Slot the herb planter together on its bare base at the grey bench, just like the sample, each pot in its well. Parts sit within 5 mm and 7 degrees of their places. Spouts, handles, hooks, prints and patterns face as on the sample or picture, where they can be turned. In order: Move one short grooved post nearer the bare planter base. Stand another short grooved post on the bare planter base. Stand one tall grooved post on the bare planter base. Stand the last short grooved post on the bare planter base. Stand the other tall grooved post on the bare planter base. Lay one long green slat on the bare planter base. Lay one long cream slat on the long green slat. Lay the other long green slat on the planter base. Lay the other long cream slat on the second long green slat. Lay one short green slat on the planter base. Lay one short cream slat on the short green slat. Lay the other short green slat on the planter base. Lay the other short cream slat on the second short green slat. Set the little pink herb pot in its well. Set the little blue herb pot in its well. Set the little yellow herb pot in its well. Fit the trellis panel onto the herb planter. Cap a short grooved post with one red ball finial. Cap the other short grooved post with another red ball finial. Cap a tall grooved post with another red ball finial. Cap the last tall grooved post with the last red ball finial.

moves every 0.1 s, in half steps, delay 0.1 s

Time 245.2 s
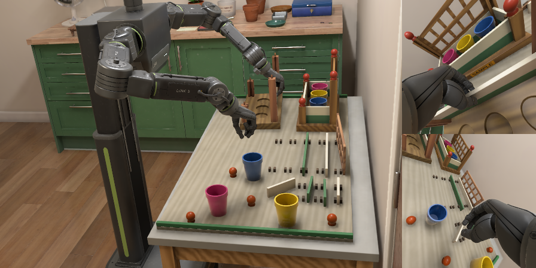C524 R519663611500600500590500543006t512530604i520549605m505549606r492534555l482533550e432596577 L562693768495600503400495500008t511474605i519455605m503452606r492466555l482467550e496611815

Lt501502500m501496500
Lt501500500i501494501m502497500
Lm502499500
hold
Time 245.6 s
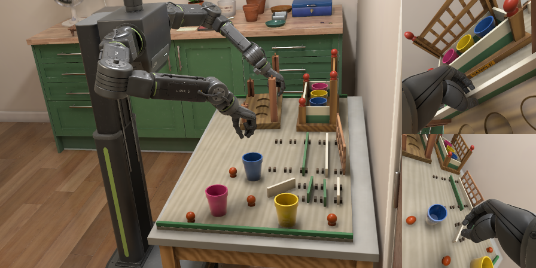C524 R519663611500600500590500543006t512530604i520549605m505549606r492534555l482533550e431596577 L562693768495600503400495500016t512476605i520448605m503447606r492466555l482467550e496611815

hold
L498476501
L498452505500502500500
L501422522499508498500
L502404543497516497500
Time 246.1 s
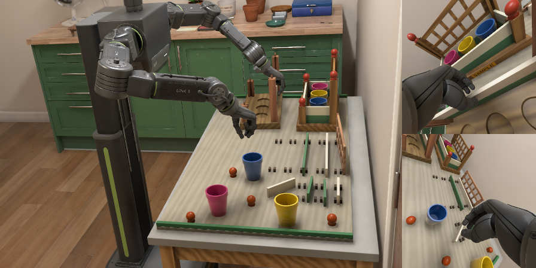C524 R519663611500600500590500543006t512530604i520549605m505549606r492534555l482533550e431596577 L563690768495600503400495500016t512476605i520447606m505447606r492466555l482467550e495609816

L505392557496522495500
L505390564496524495500
L506390566497524495500
L507394563497522495500
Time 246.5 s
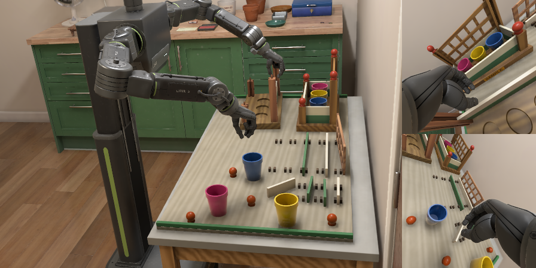C524 R519663611500600500590500543006t512530604i520549605m505549606r492534555l482533550e431596577 L564672777497600501401497512016t512476605i520447606m505447606r492466555l482467550e486602823

L505410553498518496500
L503432540499514498500
L502460523499510498500
L500482509
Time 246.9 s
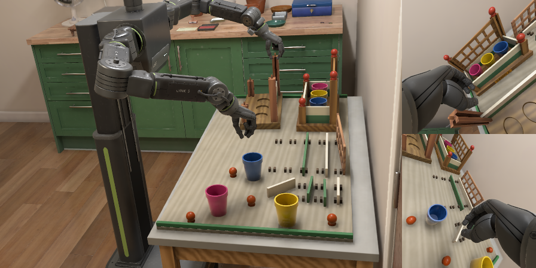C524 R519663611500600500590500543006t512530604i520549605m505549606r492534555l482533550e432596577 L565655786500600500403500523016t512476605i520447606m505447606r492466555l482467550e478597827

hold
hold
hold
hold
B500498495
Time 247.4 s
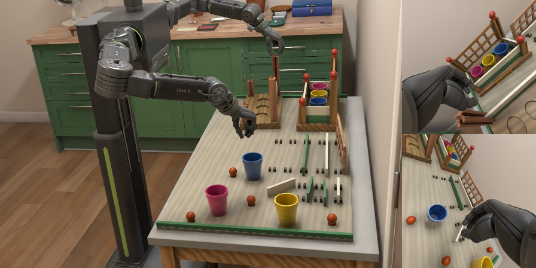C524 R519663611500600500590500543006t512530604i520549605m505549606r492534555l482533550e432596577 L565653788500600500403500526016t512476605i520447606m505447606r492466555l482467550e477597828

B501494482
B502487465
B502481449
B502477439
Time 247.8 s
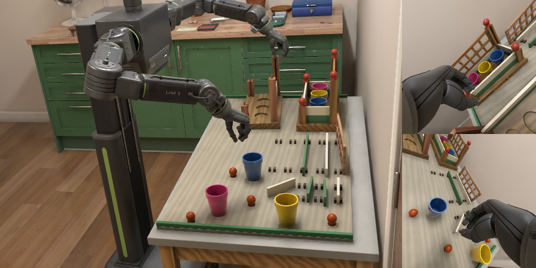C524 R509663598500600499594500535006t512530604i520549605m505549606r492534555l482533550e419596571 L572654770500600499406500534016t512476605i520447606m505447606r492466555l482467550e487597817

B502477436
B502479441
B502483453
B501489469
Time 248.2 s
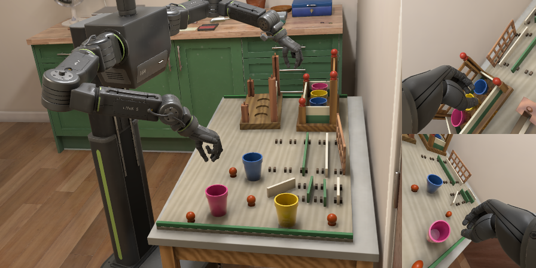C524 R486663574500600500598500518006t512530604i520549605m505549606r492534555l482533550e393596565 L577653733500600500413500550016t512476605i520447606m505447606r492466555l482467550e503597795

hold
hold
hold
hold
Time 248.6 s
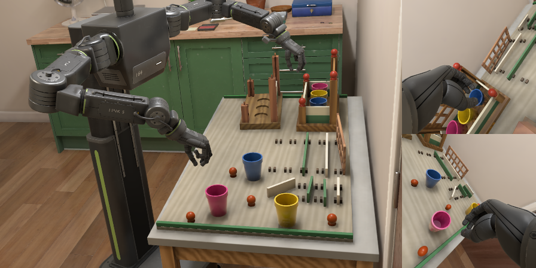C524 R483663572500600500599500516006t512530604i520549605m505549606r492534555l482533550e390596564 L578653729500600500414500552016t512476605i520447606m505447606r492466555l482467550e504597792

hold
hold
hold
hold
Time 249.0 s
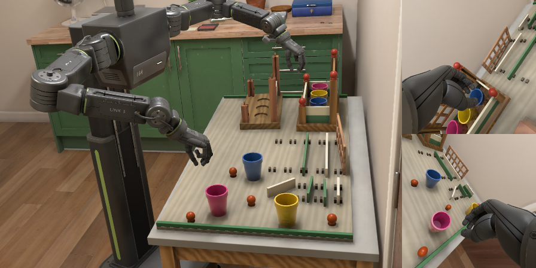C524 R484663572500600500599500516006t512530604i520549605m505549606r492534555l482533550e390596565 L578653729500600500414500552016t512476605i520447606m505447606r492466555l482467550e504597792

hold
L498512481500498500500t501501500i500498500m501498500
L497528460500494500500t501504500i500496500m501496500
L496548429500490500500
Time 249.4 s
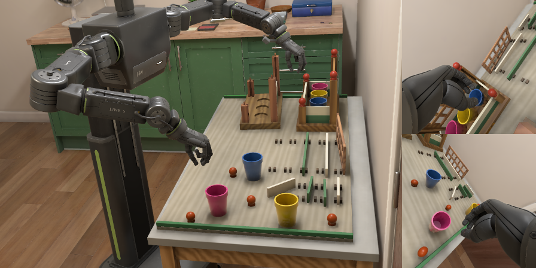C524 R484663573500600500599500516006t512530604i520549605m505549606r492534555l482533550e390596564 L578655727500600500414500551018t512476605i520446606m505446606r492466555l482467550e505597792

L496560409500488500500
L494568397500488500500
L495572394499486498500
L495572394499486498500
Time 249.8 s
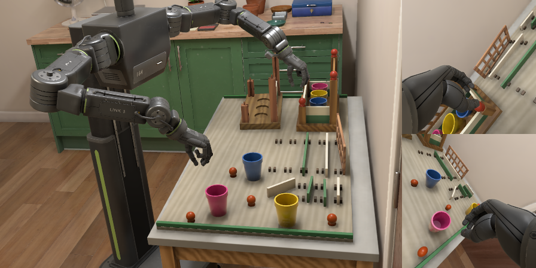C524 R484663572500600500599500516006t512530604i520549605m505549606r492534555l482533550e390596564 L577667709500600500410500544024t513479605i520443606m506443606r492466555l482467550e516603781

L495572394499486498500
L494572392500486500500
L494572392500484500500e547548397
L494572392500484500500
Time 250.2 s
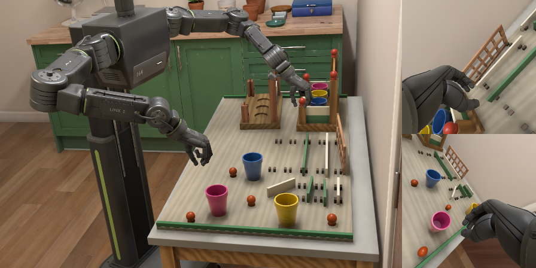C524 R484663572500600500599500516006t512530604i520549605m505549606r492534555l482533550e390596565 L577681690499600500407499535024t513479605i520443606m506443606r492466555l482467550e526612764

L495572394499486498500
L496572396499486498500
L496570401499486498500
L496558416500488500500
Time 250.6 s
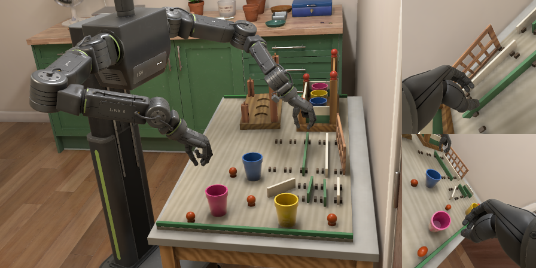C524 R484663572500600500599500516006t512530604i520549605m505549606r492534555l482533550e390596565 L576692673500600500404500528024t513479605i520443606m506443606r492466555l482467550e529619750

L497544435500492500500
L497524464
L498508486499498498500
hold
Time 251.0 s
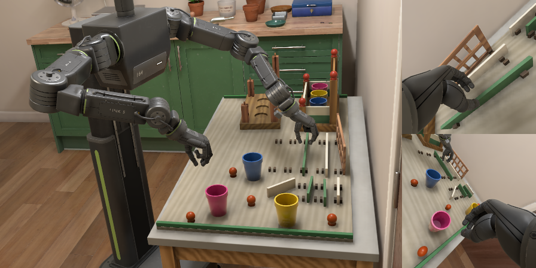C524 R484663572500600500599500516006t512530604i520549605m505549606r492534555l482533550e390596565 L576700662499600500403499523024t513479605i520443606m506443606r492466555l482467550e529627734

hold
L499500503
L499500503
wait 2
L500500504
